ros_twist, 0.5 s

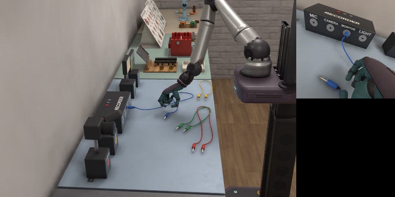R 468 -14 32, 5 34 -94, 99 -14 0, 11, tips 17 28 107, 17 66 108, 7 44 74, -10 40 66, -21 39 59. Base. Camera 358 1635 864, 12 -90 -42, -99 -11 -4

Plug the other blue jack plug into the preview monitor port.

twist: {linear: {x: 0.012, y: 0.038, z: -0.026}, angular: {x: 0.00, y: 0.00, z: -0.18}}
gripper: {position: 0.011}
thumb: {thumb_x: 0.000, thumb_y: 0.000, thumb_z: 0.000}
index: {index_x: 0.000, index_y: 0.000, index_z: 0.000}
middle: {middle_x: 0.000, middle_y: 0.000, middle_z: 0.000}
ring: {ring_x: 0.000, ring_y: 0.000, ring_z: 0.000}
little: {little_x: 0.000, little_y: 0.000, little_z: 0.000}
cmd_vel: {linear: {x: 0.000, y: 0.000}, angular: {z: 0.000}}
